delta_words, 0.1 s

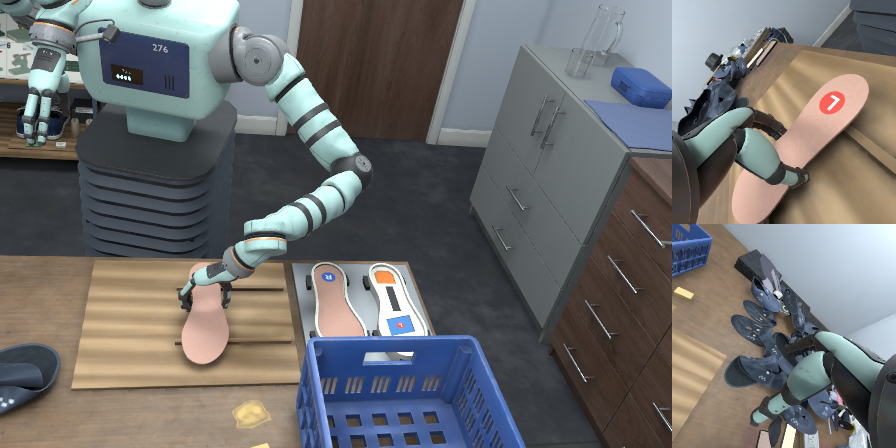R -360 550 936, 0 100 0, -10 0 -100, 81, tips 13 -10 103, 18 89 104, 3 90 105. L -108 927 971, 0 100 0, 99 0 17, 54, tips 13 -6 105, 18 -72 105, 3 -74 105. Base. Camera 961, 9 58 81, 99 -16 0

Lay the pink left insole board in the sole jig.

R right 0 L right 6 up 33 away 1 close 15t500487499i500509499m500506499
